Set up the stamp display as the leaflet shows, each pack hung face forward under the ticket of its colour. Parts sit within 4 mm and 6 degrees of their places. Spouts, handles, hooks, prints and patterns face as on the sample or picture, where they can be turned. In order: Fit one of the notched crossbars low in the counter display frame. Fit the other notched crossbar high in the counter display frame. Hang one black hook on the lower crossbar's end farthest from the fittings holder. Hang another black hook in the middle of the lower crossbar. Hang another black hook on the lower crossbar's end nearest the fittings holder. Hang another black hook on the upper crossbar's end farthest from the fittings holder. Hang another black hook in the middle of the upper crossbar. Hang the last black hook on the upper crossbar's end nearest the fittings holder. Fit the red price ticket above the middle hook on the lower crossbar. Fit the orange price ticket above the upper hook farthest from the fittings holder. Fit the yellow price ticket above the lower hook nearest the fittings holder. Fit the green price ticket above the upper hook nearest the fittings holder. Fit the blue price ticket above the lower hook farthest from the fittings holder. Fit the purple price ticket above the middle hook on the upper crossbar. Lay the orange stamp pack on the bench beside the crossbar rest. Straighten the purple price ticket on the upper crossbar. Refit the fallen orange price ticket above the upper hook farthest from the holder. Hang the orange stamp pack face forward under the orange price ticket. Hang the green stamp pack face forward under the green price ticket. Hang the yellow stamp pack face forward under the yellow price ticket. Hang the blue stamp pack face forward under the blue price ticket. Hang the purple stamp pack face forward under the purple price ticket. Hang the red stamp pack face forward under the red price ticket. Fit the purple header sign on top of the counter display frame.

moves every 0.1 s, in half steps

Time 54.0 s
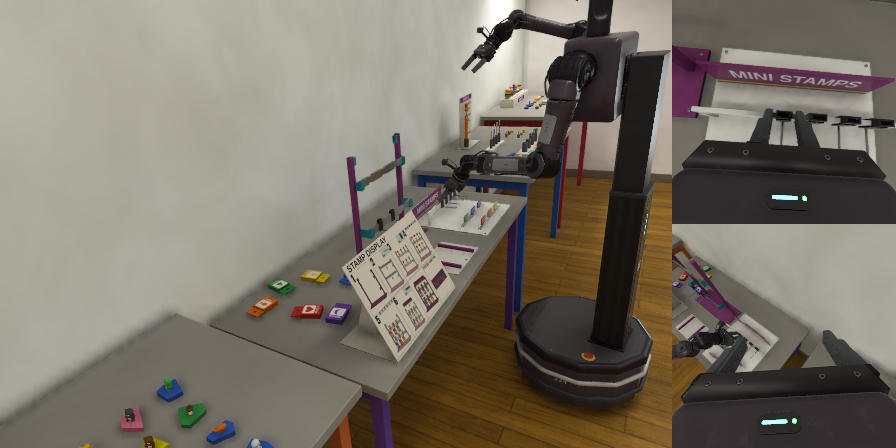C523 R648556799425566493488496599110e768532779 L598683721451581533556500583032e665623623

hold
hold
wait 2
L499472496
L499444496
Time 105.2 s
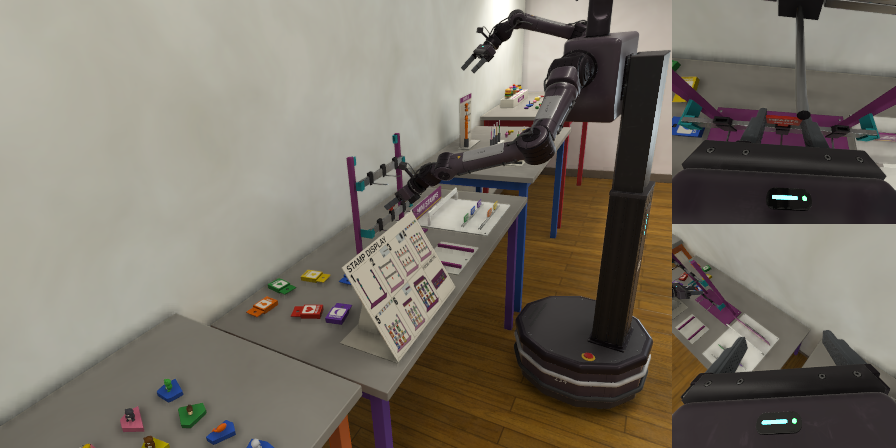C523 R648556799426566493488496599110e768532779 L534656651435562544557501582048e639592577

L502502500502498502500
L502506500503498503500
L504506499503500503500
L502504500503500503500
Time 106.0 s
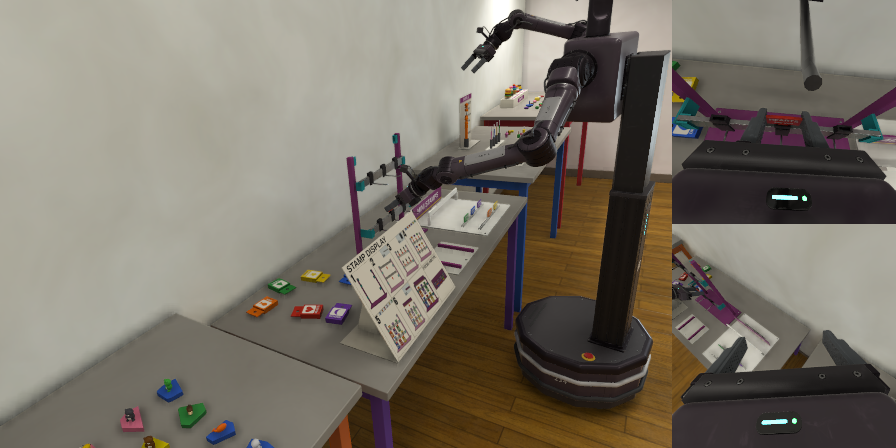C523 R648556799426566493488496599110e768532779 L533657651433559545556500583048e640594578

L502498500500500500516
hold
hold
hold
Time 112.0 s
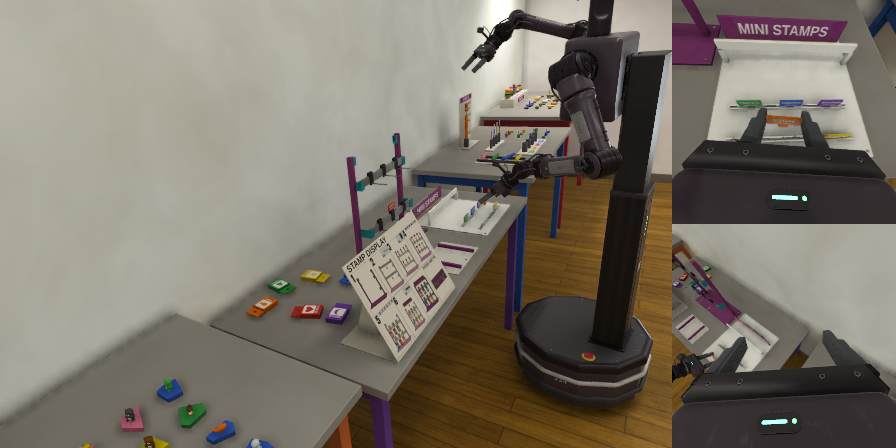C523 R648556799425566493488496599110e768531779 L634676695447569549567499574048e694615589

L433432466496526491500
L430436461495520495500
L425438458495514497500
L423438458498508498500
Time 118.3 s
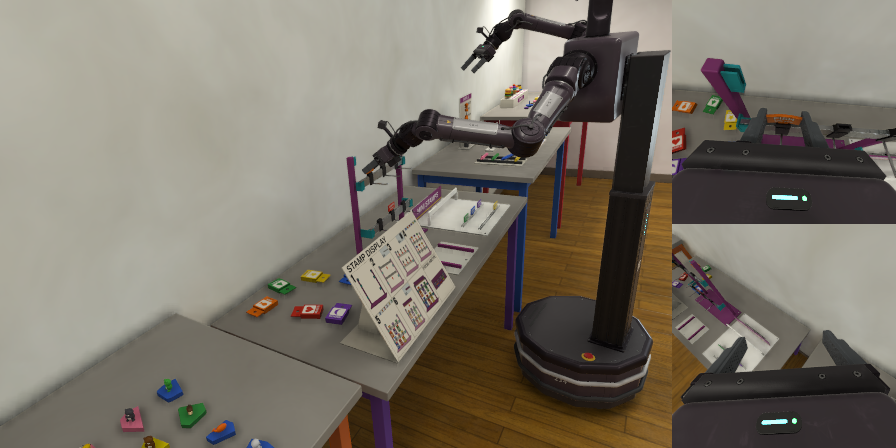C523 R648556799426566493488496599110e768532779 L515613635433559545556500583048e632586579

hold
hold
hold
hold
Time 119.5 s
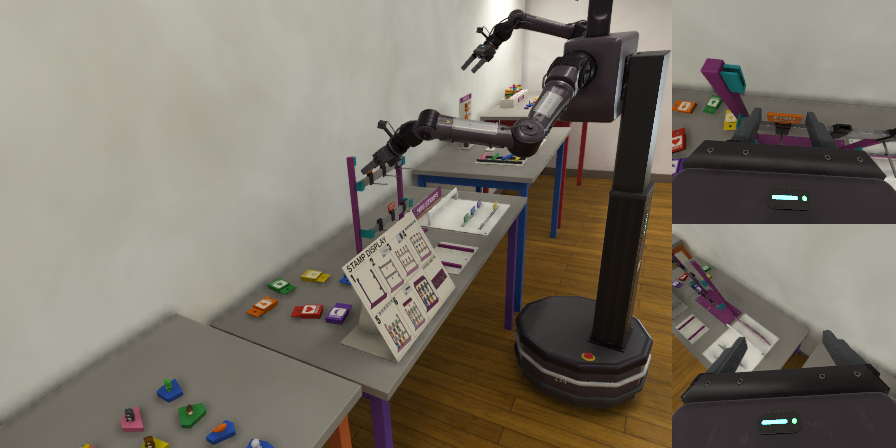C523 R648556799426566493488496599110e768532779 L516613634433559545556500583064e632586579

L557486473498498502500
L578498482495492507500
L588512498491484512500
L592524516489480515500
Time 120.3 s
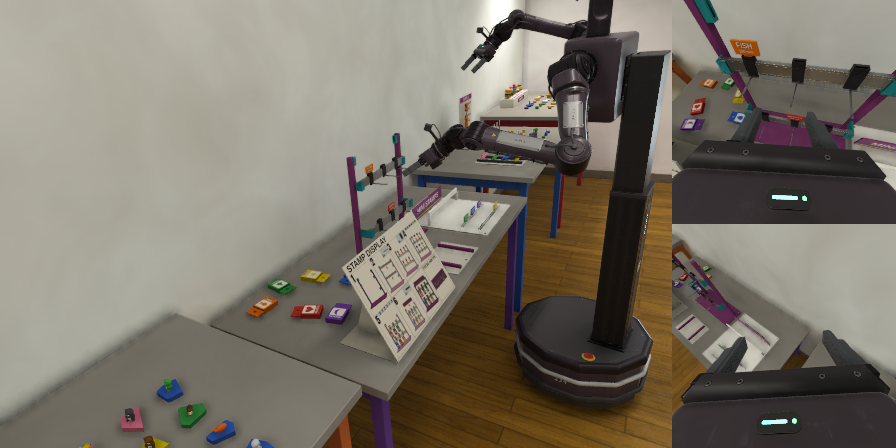C523 R648556799426566493488496599110e768532779 L552623641421556524538514592064e663602572

L584546546504494491500e536508498
L585546548505498487500e528506498
L583548551507500486500e525508502
L584550553507500484500e522508505
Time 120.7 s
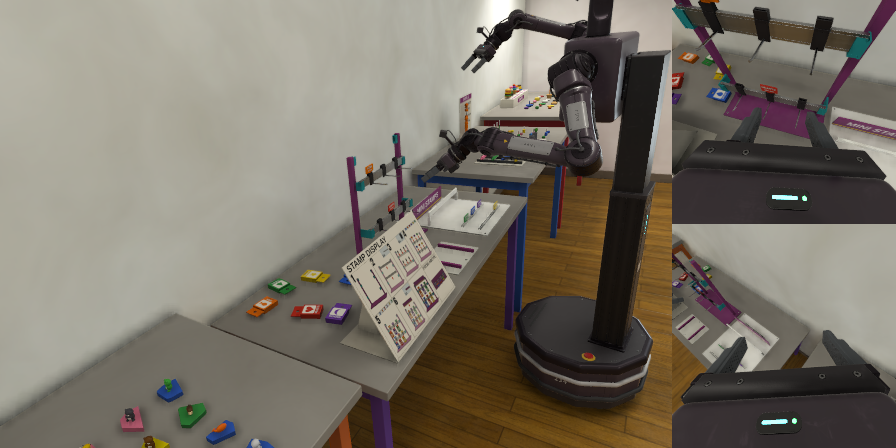C523 R648556799426566493488496599110e768532779 L570633652426562525537506593064e671603571

L584550553508500482500e518508506
L584548553510502481500
L584550553510502481500
L584548553510502481500
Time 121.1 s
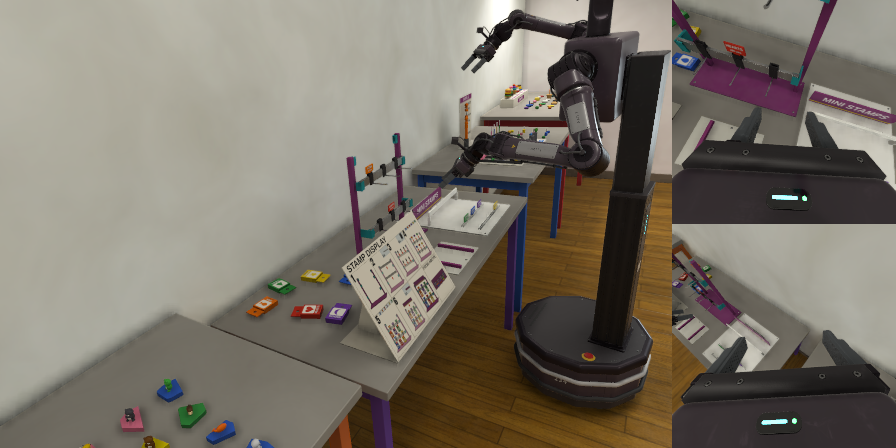C523 R648556799426566493488496599110e768532779 L588644664436570530537494593064e676605573

L582548553509504484500
L582548553509504484500
L582548553509504486500
L582548553508504488500e491510512
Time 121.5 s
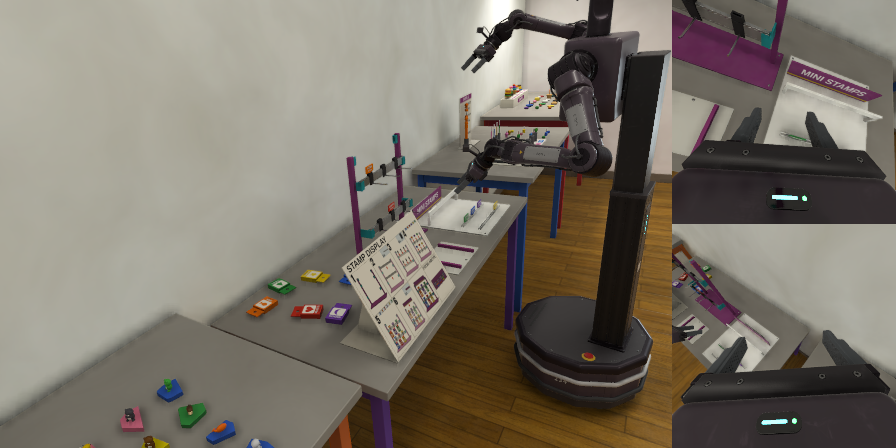C523 R648556799426566493488496599110e768531779 L606655676445575537539484591064e678607575

L582548553506506490500
L582548553505506493500
L581548551503504495500
L581546551502506500500
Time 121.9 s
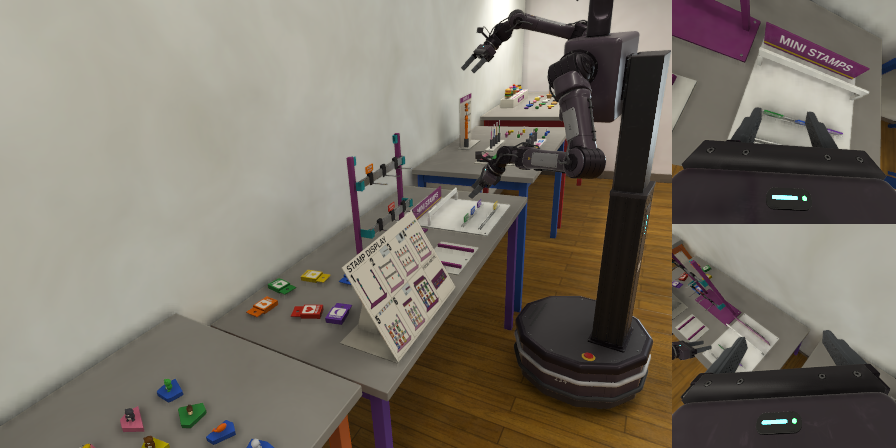C523 R648556799426566493488496599110e768532779 L624666688450576541541480589064e677611580

L581546551500506502500
L581546549499506506500
L579546550498508511500
L577546548495510515500
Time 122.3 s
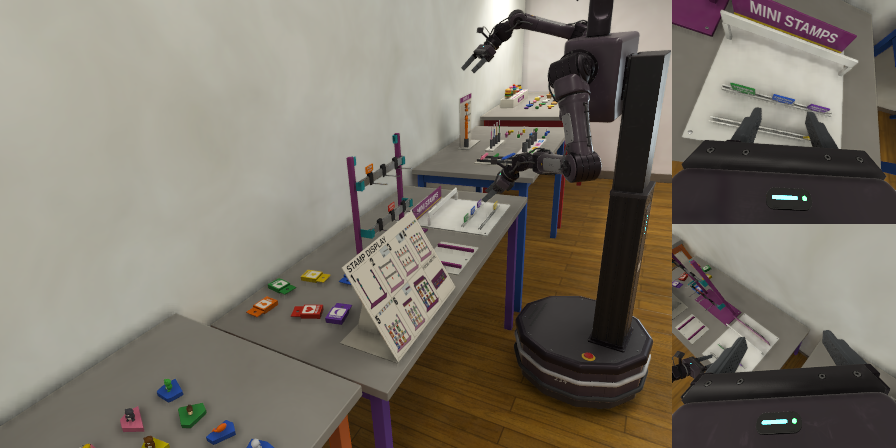C523 R648556799426566493488496599110e768532779 L641677699448574543547483586064e681617591

L577546548494510520500
L572546547493508522500
L562546547493508522500
L540544542494508518500
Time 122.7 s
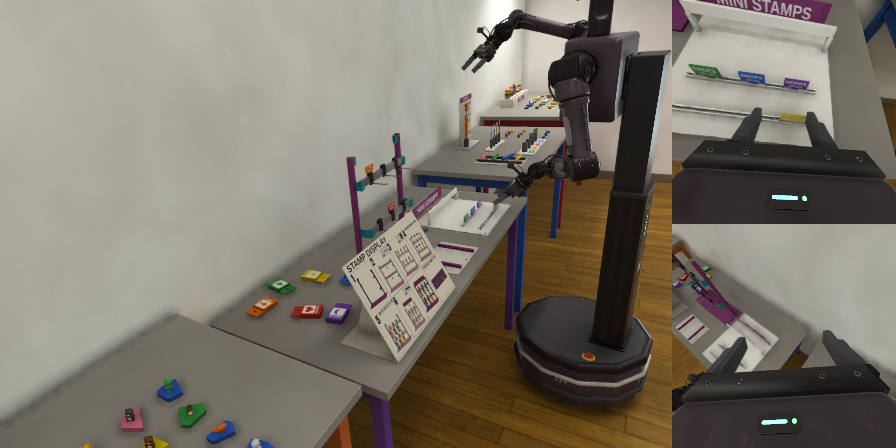C523 R648556799425566493488496599110e768532779 L655686709440567543554495584064e689622606

L518540535497506513500
L496536526
L481530517
L483516508
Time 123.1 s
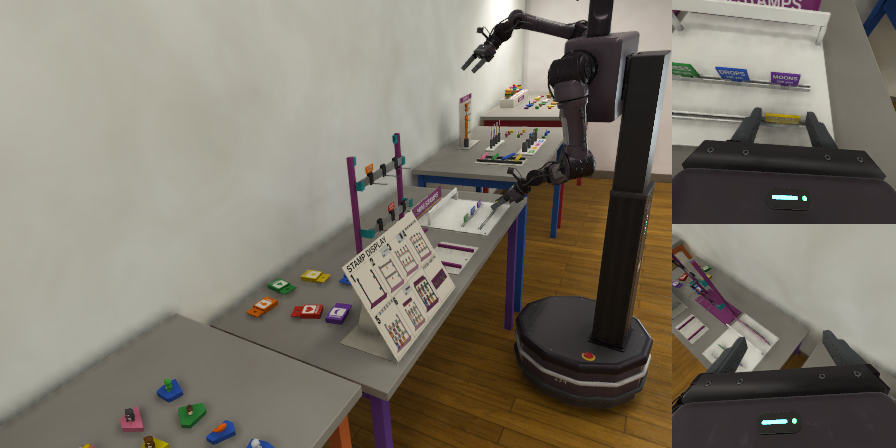C523 R648556799426566493488496599110e768531779 L655694716437564543556500583064e690624616

hold
L502500498500500500500
hold
hold
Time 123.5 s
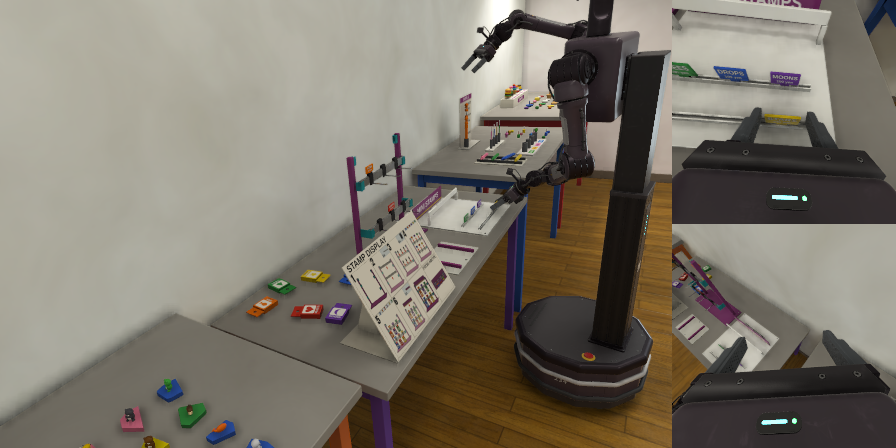C523 R648556799425566493488496599110e768532779 L655695716437564543556500583064e690624616

hold
hold
L497500497
L495500497
hold
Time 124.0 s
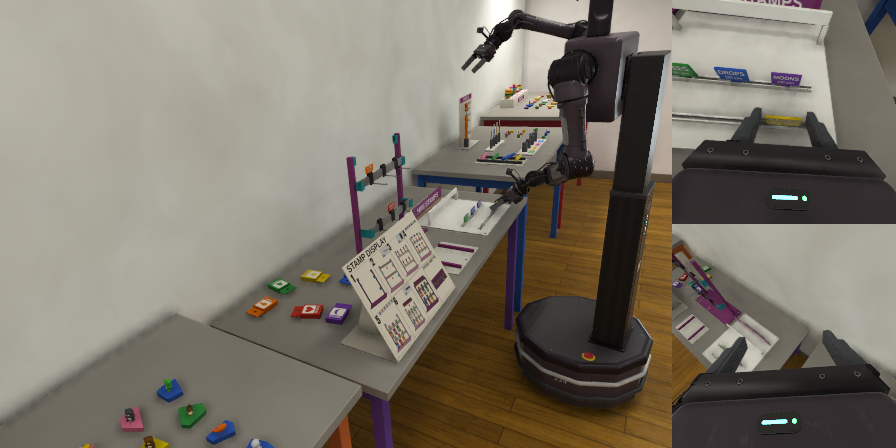C523 R648556799425566493488496599110e768532779 L654695716437564543556500583064e690624616

hold
L499498496500500500484
hold
hold
L502500498
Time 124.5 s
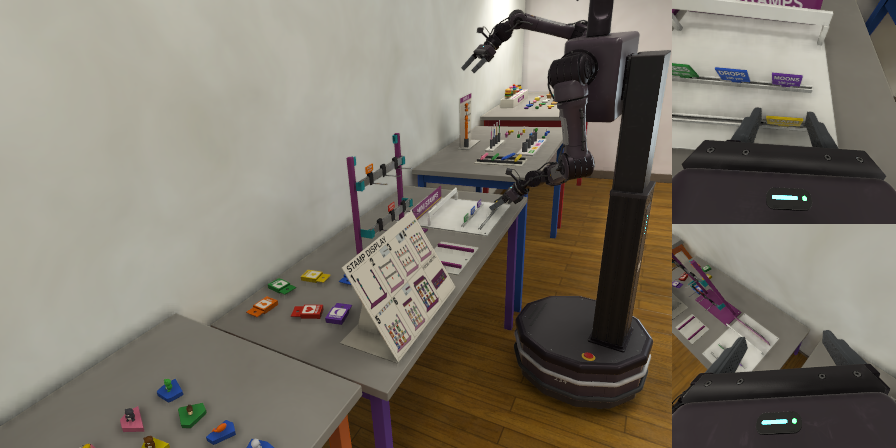C523 R648556799425566493488496599110e768532779 L654695716437564543556500583061e690624616

hold
hold
hold
hold
L500470498
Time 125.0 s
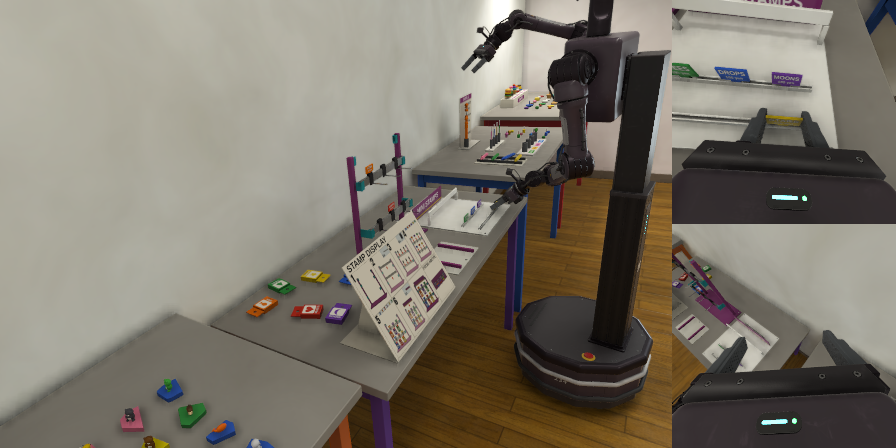C523 R648556799425566493488496599110e768532779 L654694716437565543556500583048e690624616

L497440497e490500484
L483432489505500503500
L465434483511500504500
L444436472518498506500
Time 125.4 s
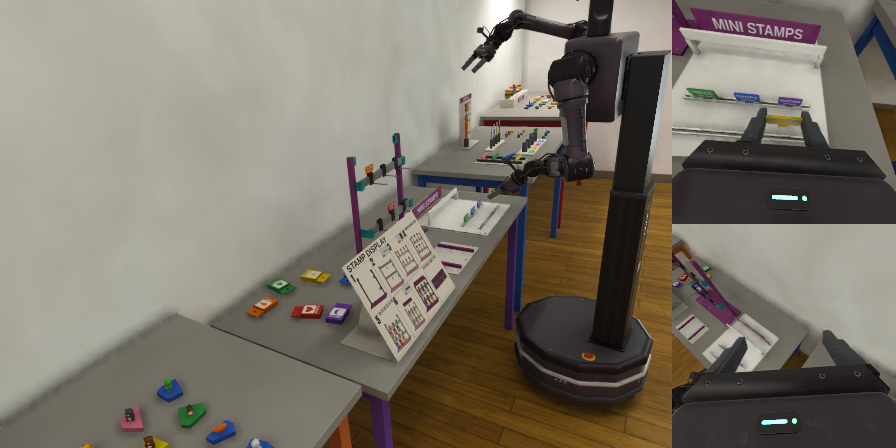C523 R648556799425566493488496599110e768532779 L649680714436561546556496583048e687623609

L428436463520500508500
L417442459517502511500
L412450456511502512500
L410456455507502511500e437474447
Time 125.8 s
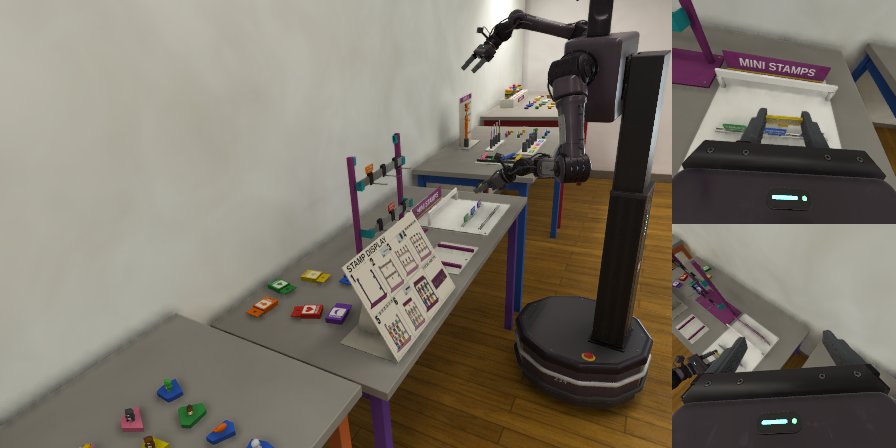C523 R648556799425566493488496599110e768532779 L630668705432551553558492581048e676619595

L409458453503504512500e433468450
L407462451501504512500e437462451
L409466451499504513500
L409466451499504513500
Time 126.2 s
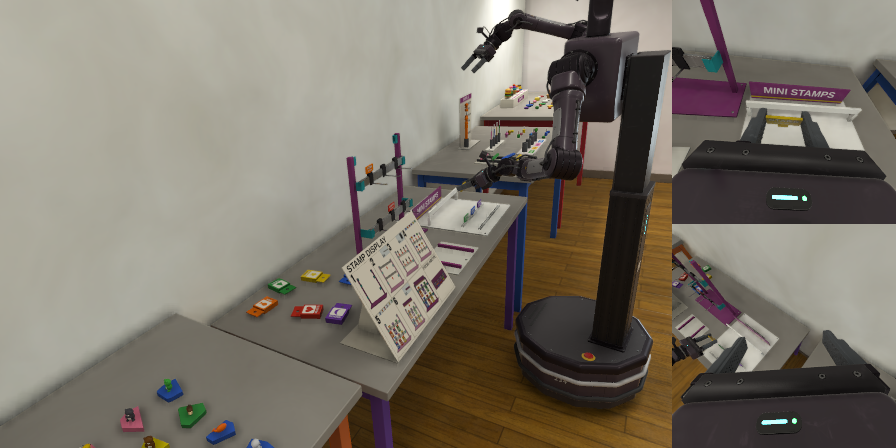C523 R648556799425566493488496599110e768532779 L610660695429545555561498580048e662611584

L407468451496504511500
L407470451496502509500
L407472451495502507500
L407476451495502503500e447442473
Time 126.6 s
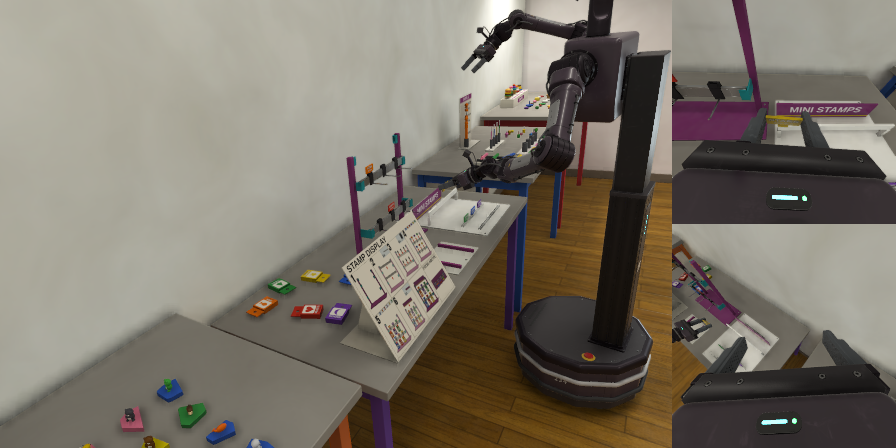C523 R648556799425566493488496599110e768532779 L589654684428542555562504578048e651600575

L406480450496500499500e448440477
L406484450495498495500
L407490451491496490500
L405498452490492482500
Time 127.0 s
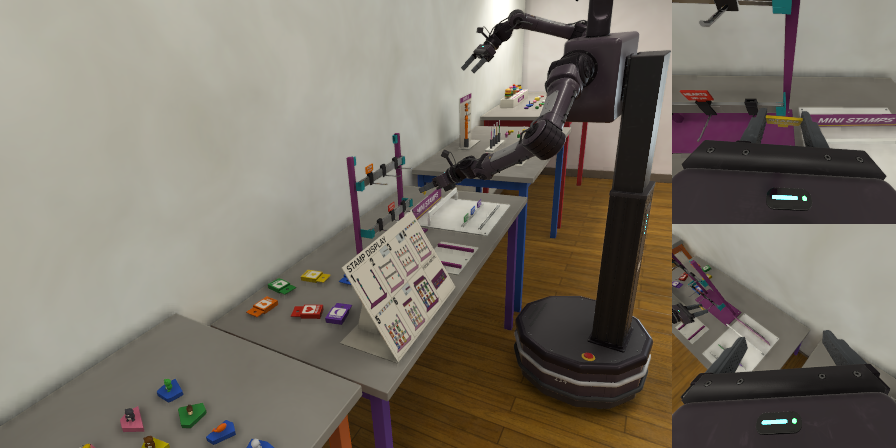C523 R648556799426566493488496599110e768532779 L568651674430549551561505579048e641587571

L408506455490490476500
L417506470493492477500
L430504489494494483500
L450508507496496491500
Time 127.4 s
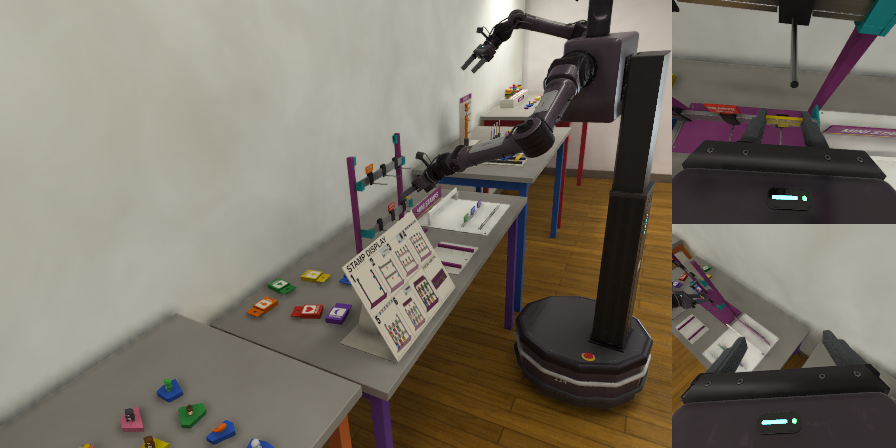C523 R648556799426566493488496599110e768532779 L551652669434561545557500582048e636585575

L469512515
L488508511
L499500504
hold
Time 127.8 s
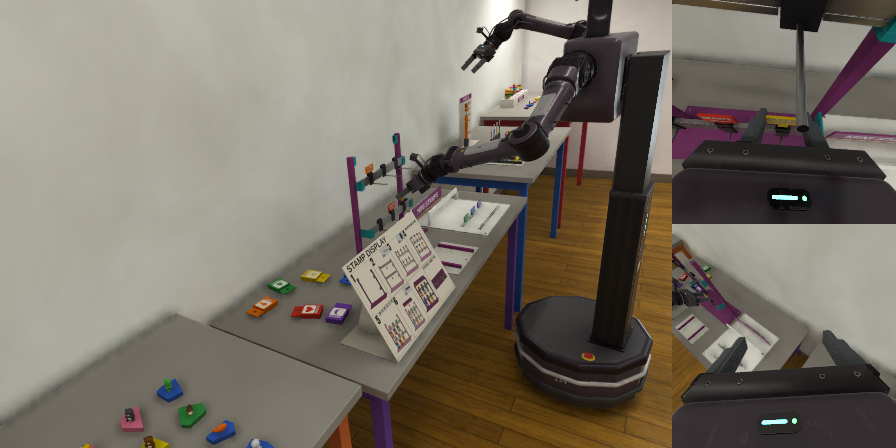C523 R648556799426566493488496599110e768532779 L547654671435562544556500583048e635590579

hold
hold
hold
hold
L504498499
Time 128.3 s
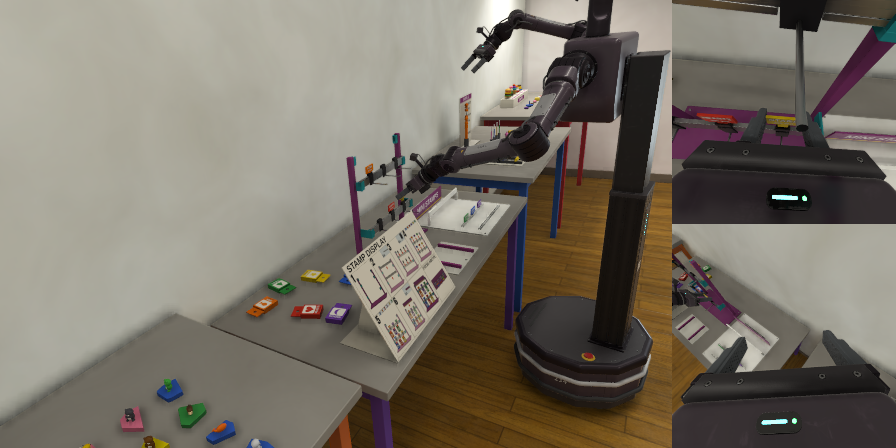C523 R648556799426566493488496599110e768532779 L547654671435562544556500583048e635590579

hold
hold
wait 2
L502500500
L500504500
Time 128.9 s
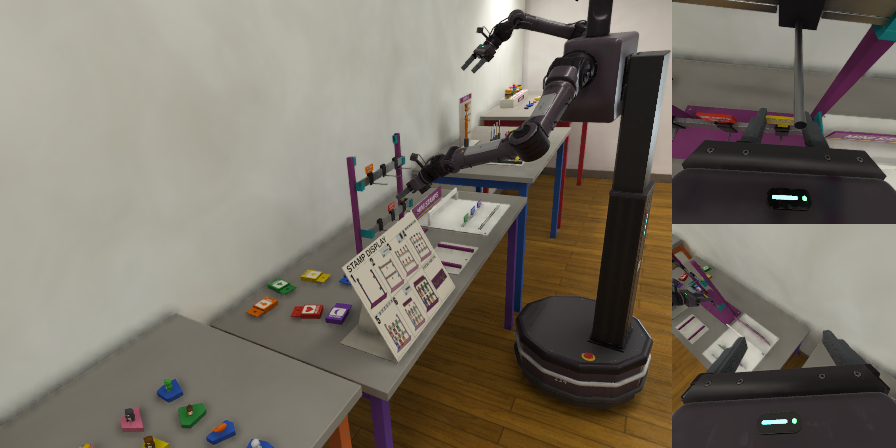C523 R648556799426566493488496599110e768532779 L547655671435562544556500583048e635590579

L502506500
hold
hold
hold
L502502500500500502500
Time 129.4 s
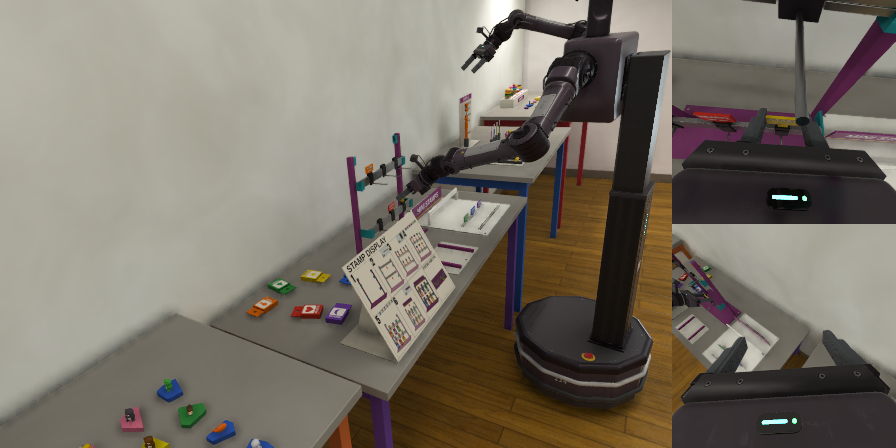C523 R648556799426566493488496599110e768532779 L547655671435562544556500583048e635590579

L502506500503500503500
L502508500503500503500
L500506500503500503500
hold
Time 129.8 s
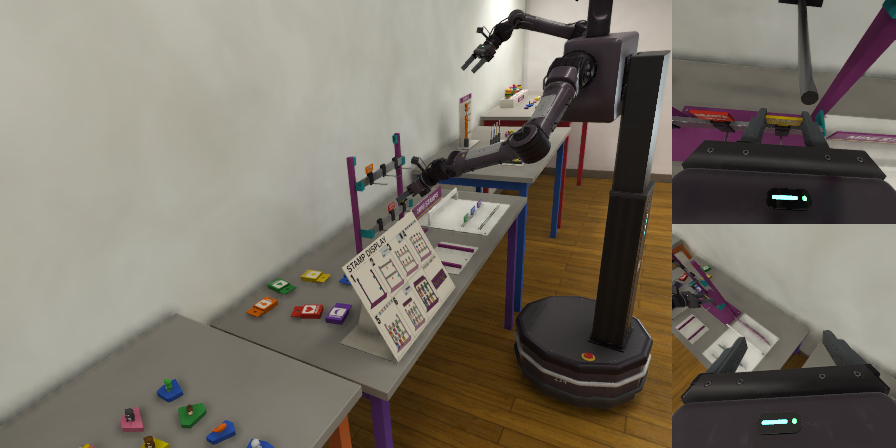C523 R648556799426566493488496599110e768532779 L547657672434560545556500583048e636592580

L502500498500500502500
hold
hold
L502498500500500500516
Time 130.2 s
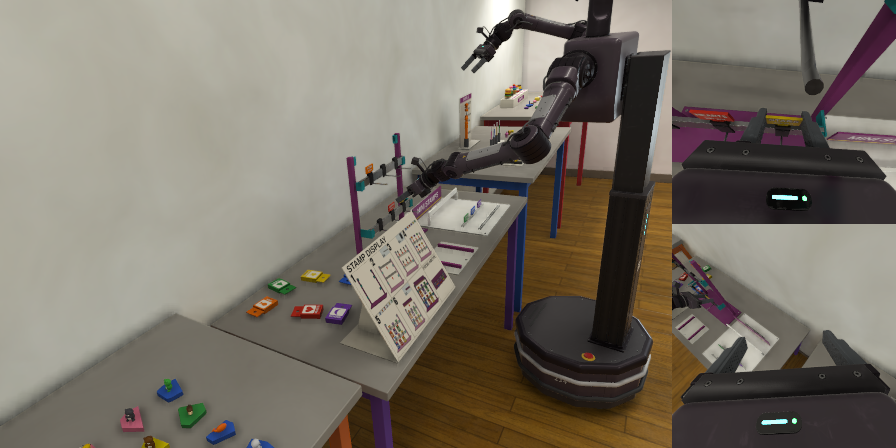C523 R648556799426566493488496599110e768532779 L547657671433559545556500583048e636592580

hold
hold
hold
hold
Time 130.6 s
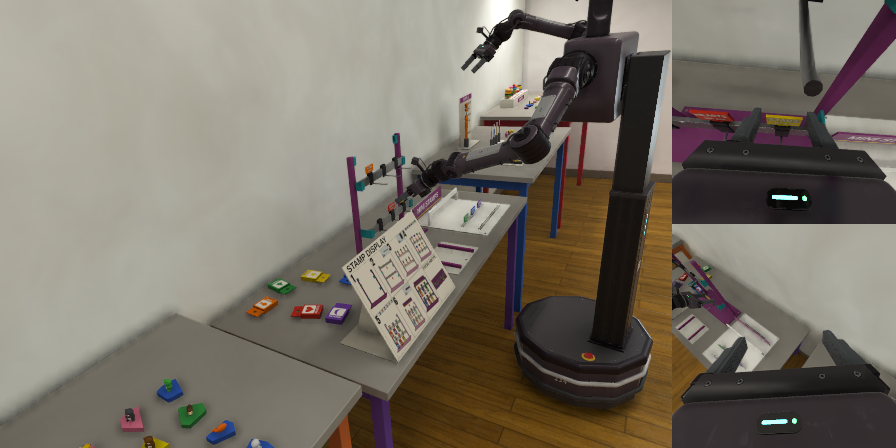C523 R648556799426566493488496599110e768532779 L547658672433559545556500583064e636592580

hold
hold
L527490484
L555486469500500502500e509462459
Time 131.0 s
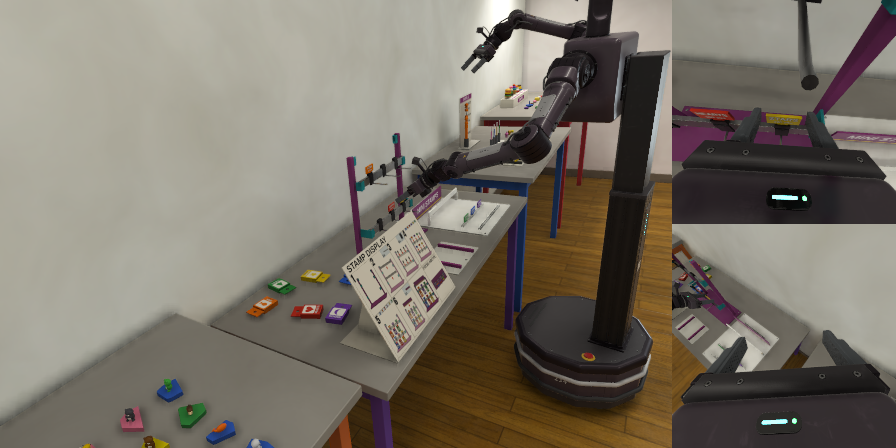C523 R648556799426566493488496599110e768532779 L548657670433559545556500583064e636590578

L576496474500502508500e515466460
L590508490501502512500e522488472
L594520505502502516500
L592526518500502518500
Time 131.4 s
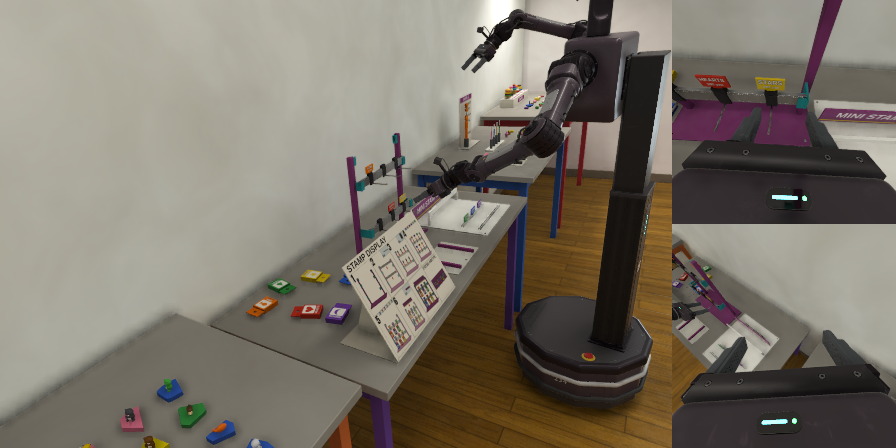C523 R648556799425566493488496599110e768532779 L567658668429553547557505582064e641586571

L593532522502502516500
L591532522504498509500
L583534522508494498500
L575534524509492488500
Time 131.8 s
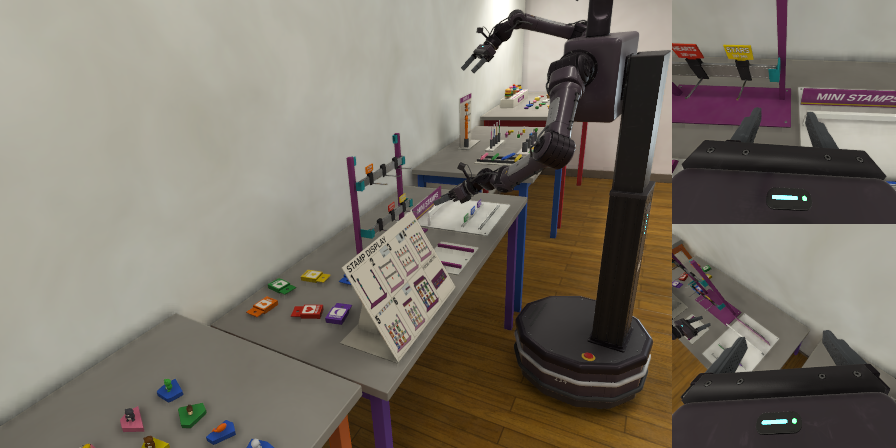C523 R648556799426566493488496599110e768532779 L586666673426548547556506583064e651597573

L576542526505494485500
L580550529500498484500
L581554531496500484500e529538530
L581554531493502487500e528538535
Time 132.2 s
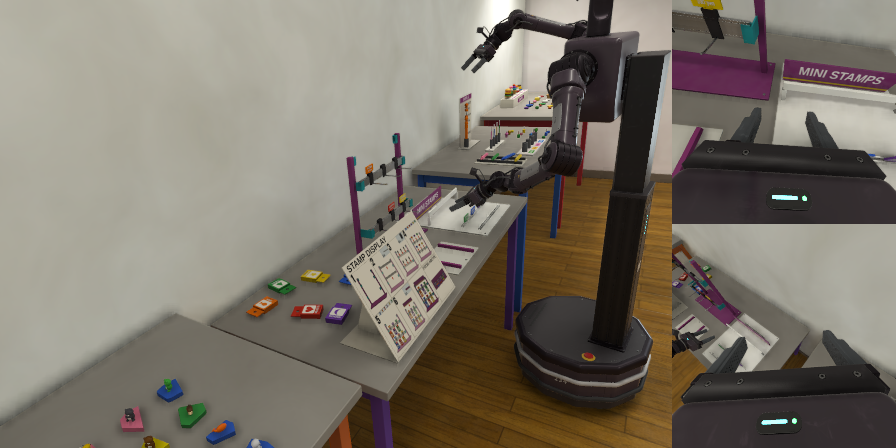C523 R648556799426566493488496599110e768532779 L603676679431556545554498584064e659606578

L577554532492504492500e529538537
L567554532492504492500
L544552529494502493500
L520546526495502495500
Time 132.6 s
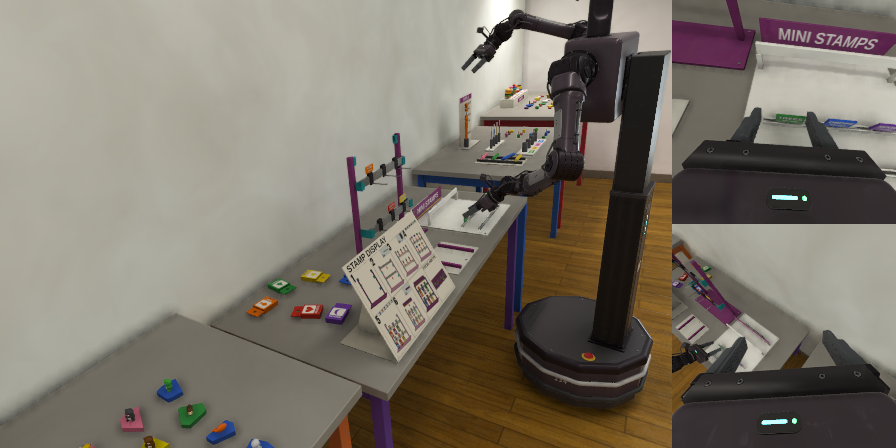C523 R648556799425566493488496599110e768532779 L617688686435563543555500583064e665613586

L497536521
L481528517
L486516509
hold
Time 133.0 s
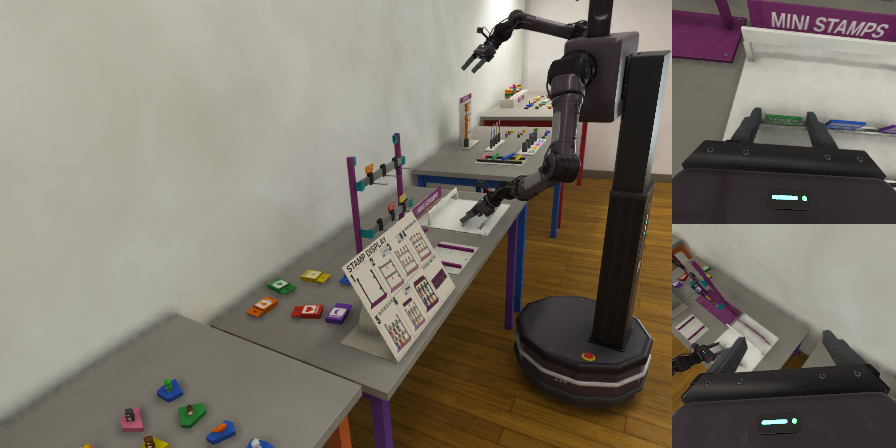C523 R648557799426566493488496599110e768532779 L615695691436564543556500583064e665617592

L502498498
hold
hold
hold
L500500498
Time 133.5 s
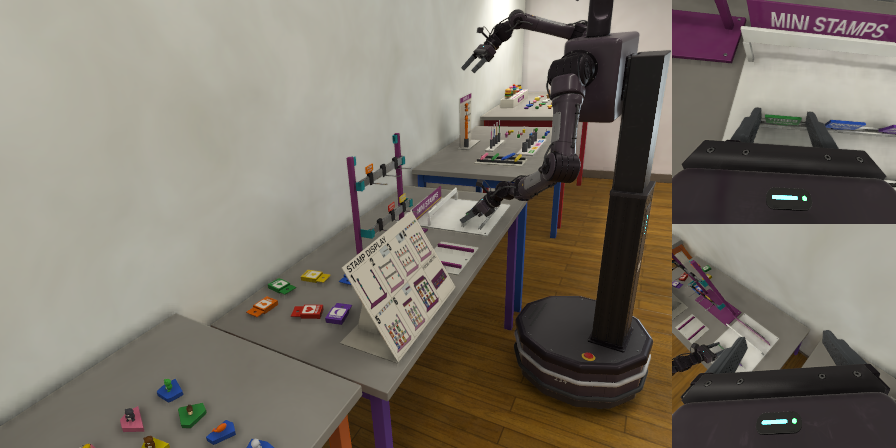C523 R648556799425566493488496599110e768532779 L615695691436564543556500583064e665616592

L499500496
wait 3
L500498498500500500483
hold
hold
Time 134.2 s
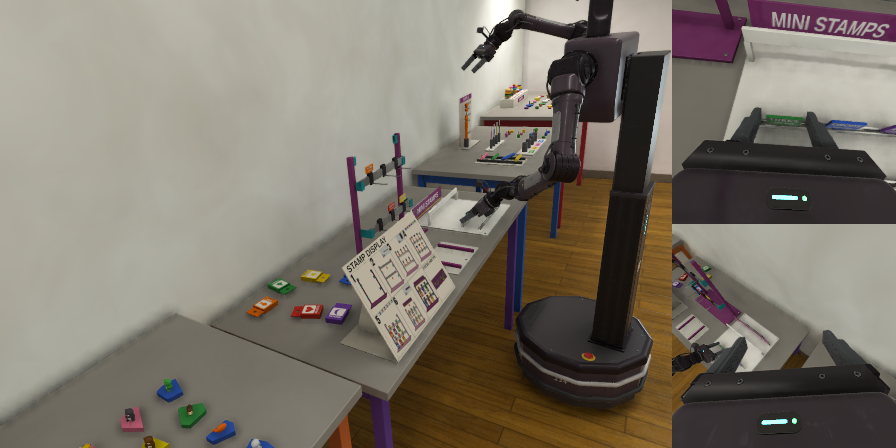C523 R648556799425566493488496599110e768532779 L615695690436564543556500583064e665616592

hold
hold
hold
hold
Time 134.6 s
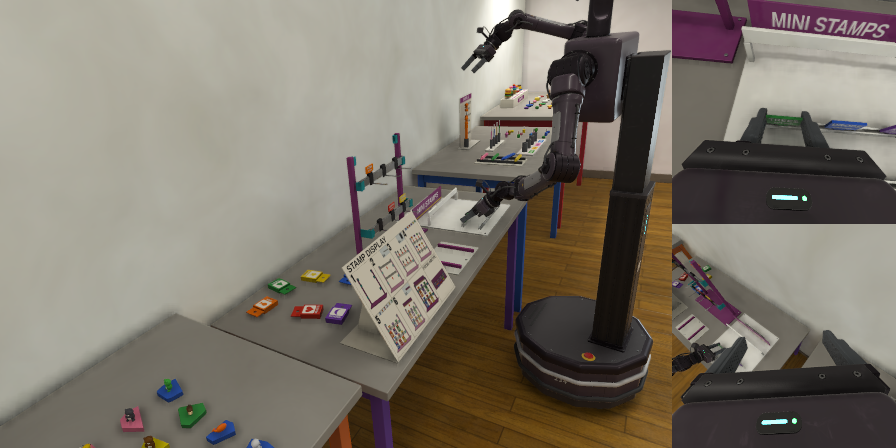C523 R648556799425566493488496599110e768532779 L615695690436564543556500583048e665616592

hold
hold
hold
L502472498
L500442498
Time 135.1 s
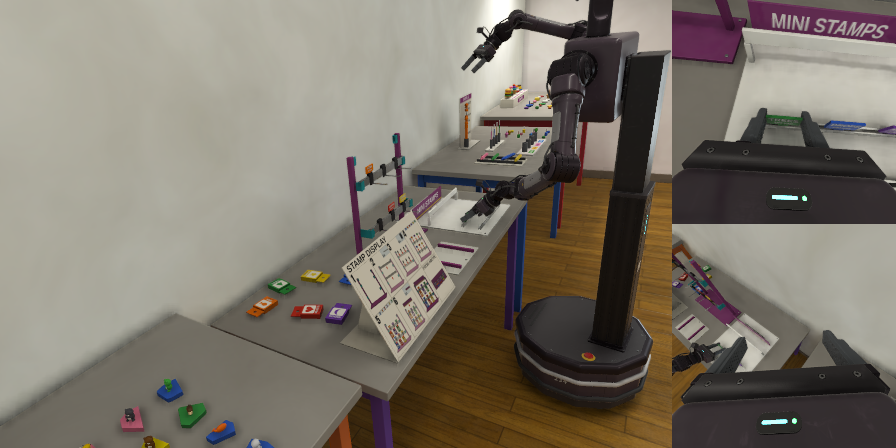C523 R648556799426566493488496599110e768532779 L615692690436564543556500583048e665616591

L493432495501500494500
L482432492499498488500
L469426489498498484500e466468467
L454418486498498482500
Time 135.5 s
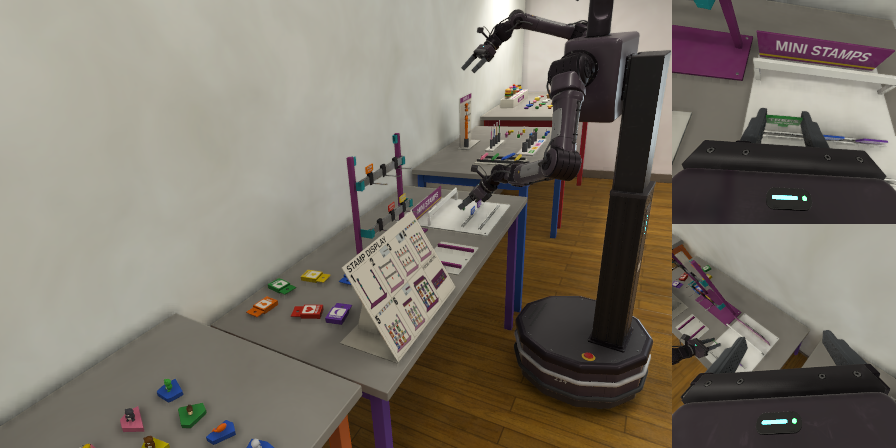C523 R648556799425566493488496599110e768532779 L611677689441569542555496583048e660610584

L443418482497500488500
L438418479495502497500
L435418478495502503500
L434420478495502507500
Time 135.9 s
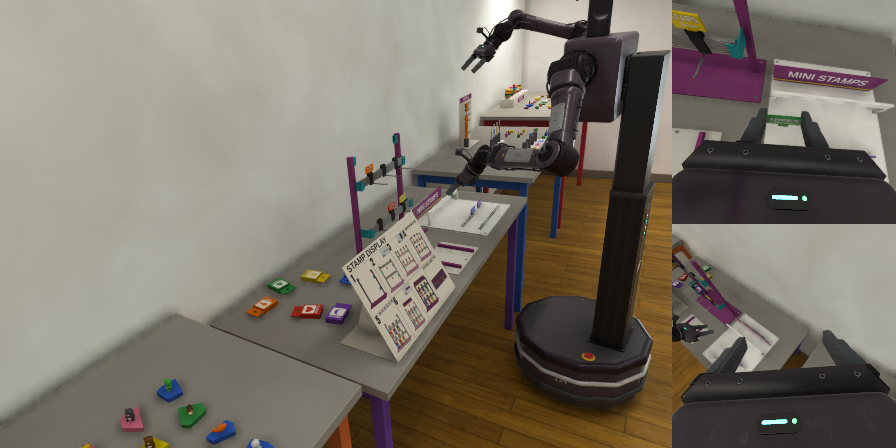C523 R648556799426566493488496599110e768532779 L597659685444573540555497583048e655604578

L434420480496504509500
L432420481496504509500
L432420479496504511500e482500510
L432422479496504511500e474498514
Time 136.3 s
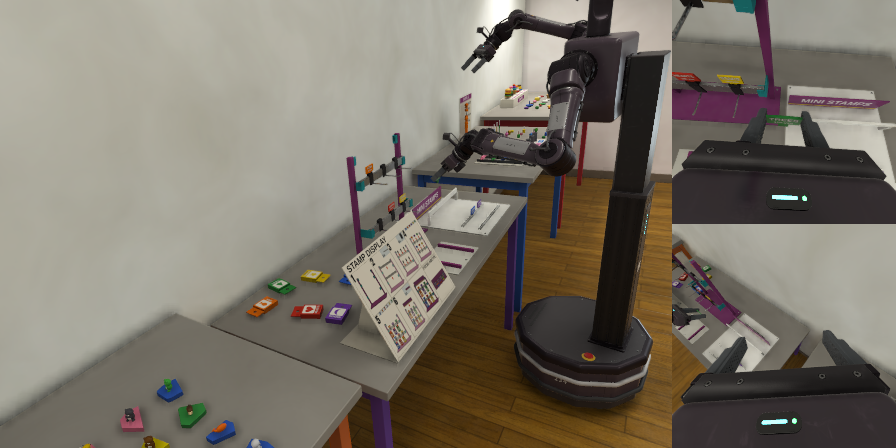C523 R648556799426566493488496599110e768532779 L582641681440570539558504582048e653603578

L430422479496504511500
L430422479496504511500
L432422479496504511500
L433422476498502509500
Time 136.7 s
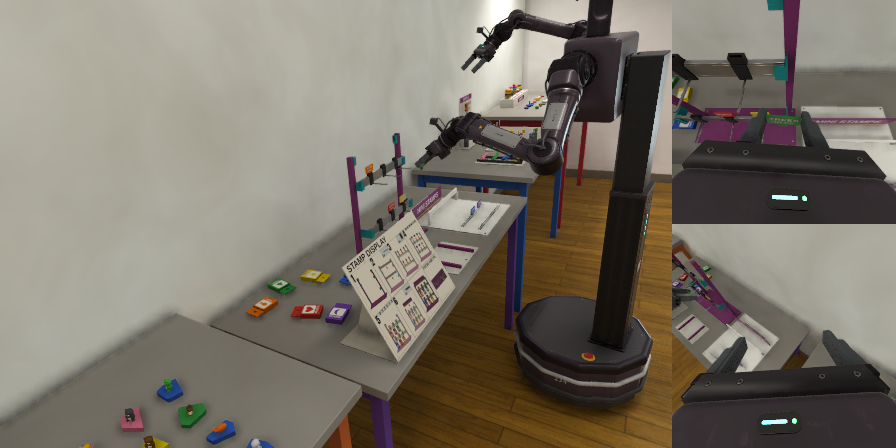C523 R648556799426566493488496599110e768532779 L566624677435565539560511580048e647603582

L435426476502502508500
L439434477505500505500
L452452480508496498500
L466470485511494493500
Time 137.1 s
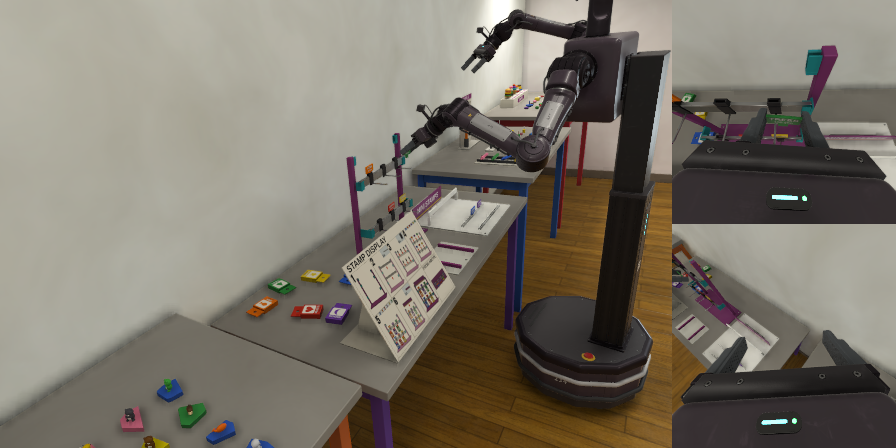C523 R648556799426566493488496599110e768532779 L553610672434562541559510580048e640601586

L466484495513494493500
L461492507513496493500
L462502515
L473510516
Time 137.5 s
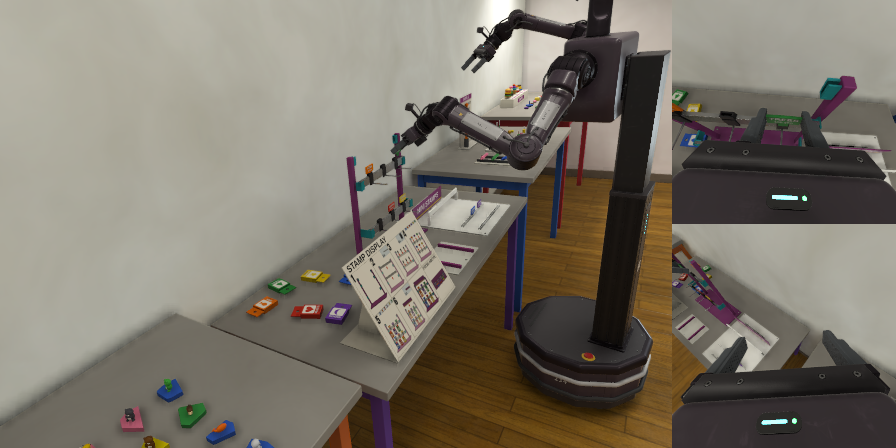C523 R648556799426566493488496599110e768532779 L544609673435562544557500582048e635600591

L486506509
L498500502
hold
hold
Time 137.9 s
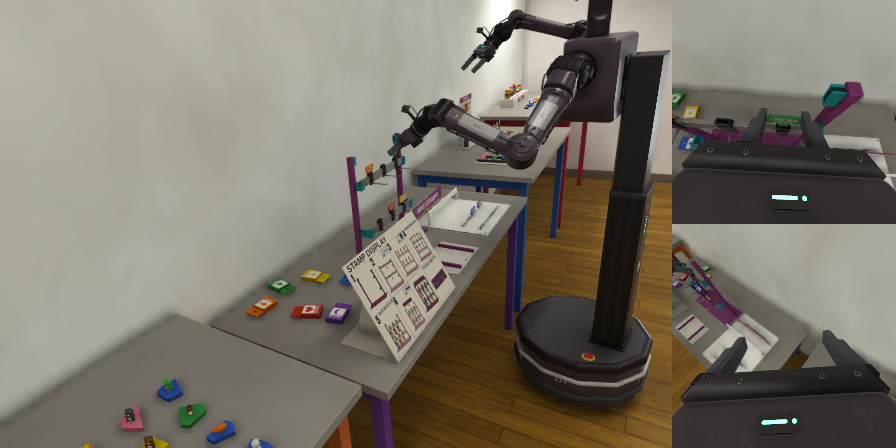C523 R648556799426566493488496599110e768532779 L542610674435562544557500582048e634600592

hold
hold
hold
L504498501
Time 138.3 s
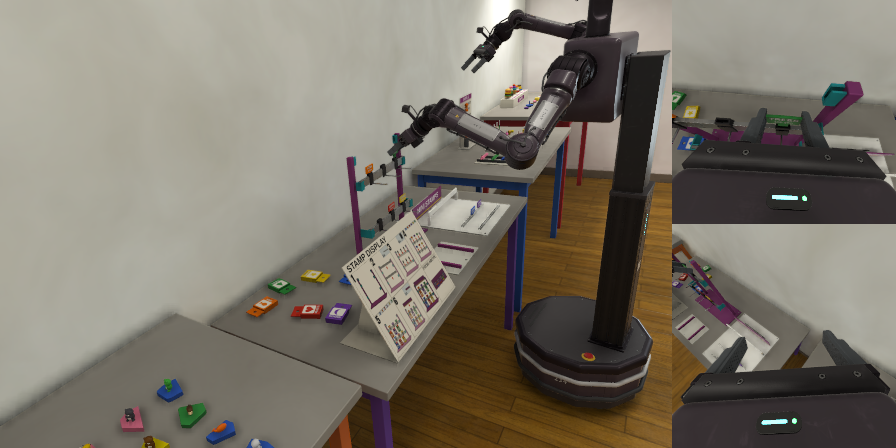C523 R648556799426566493488496599110e768532779 L542610674435562544557501582048e634600592

hold
hold
hold
L502500498502498500500
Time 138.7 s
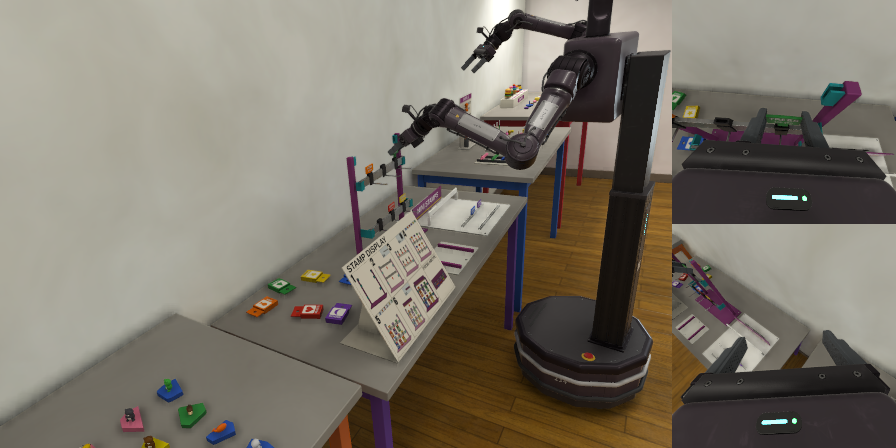C523 R648556799426566493488496599110e768532779 L542610675435562544557500583048e634600592

L499502496
L502504498
L502506498
hold
